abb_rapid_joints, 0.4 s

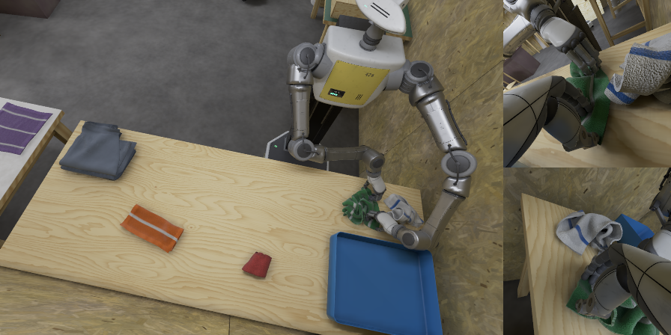R joints 52 -2 -87 92 15 -72 67, 432 273 20, 1 0 -100, 73 68 1, 36, tips 14 24 135, 25 76 136, 6 78 135, -11 79 132. L joints 75 43 -123 49 -30 79 27, 599 294 18, 0 0 -100, 86 50 0, 38, tips 14 -23 135, 25 -77 136, 7 -79 136, -11 -78 131. Torso joints 772. Base. Camera 950 -362 1150, -43 0 -90, -16 98 8
T_ROB_R: MoveAbsJ [52.1,-1.6,-86.9,92.1,15.0,-71.9,67.1], vmax, fine, tool0;
T_ROB_R: g_MoveTo 36.4;
T_ROB_R: Set_thumb [14.2,24.4,134.5];
T_ROB_R: Set_index [24.8,76.4,135.7];
T_ROB_R: Set_middle [6.1,77.6,135.4];
T_ROB_R: Set_ring [-11.4,78.6,131.5];
T_ROB_L: MoveAbsJ [75.1,43.0,-122.5,49.0,-29.6,79.4,27.3], vmax, fine, tool0;
T_ROB_L: g_MoveTo 38.5;
T_ROB_L: Set_thumb [14.1,-23.4,134.6];
T_ROB_L: Set_index [24.8,-77.1,135.9];
T_ROB_L: Set_middle [6.7,-78.9,135.6];
T_ROB_L: Set_ring [-11.1,-78.4,131.4];
Set_torso [772.0];
Set_base [0.0,0.0,0.0];

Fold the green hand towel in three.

T_ROB_R: MoveAbsJ [52.0,-1.7,-86.9,91.8,15.5,-71.8,67.0], vmax, fine, tool0;
T_ROB_R: g_MoveTo 21.6;
T_ROB_R: Set_thumb [15.7,32.1,134.6];
T_ROB_R: Set_index [24.8,67.2,135.7];
T_ROB_R: Set_middle [6.1,69.7,135.2];
T_ROB_R: Set_ring [-11.5,69.8,131.5];
T_ROB_L: MoveAbsJ [75.0,43.2,-122.5,49.7,-29.9,78.8,27.6], vmax, fine, tool0;
T_ROB_L: g_MoveTo 22.5;
T_ROB_L: Set_thumb [15.4,-31.8,134.7];
T_ROB_L: Set_index [24.9,-67.2,136.0];
T_ROB_L: Set_middle [6.7,-70.5,135.4];
T_ROB_L: Set_ring [-11.0,-70.7,131.4];
Set_base [0.1,-0.1,0.0];
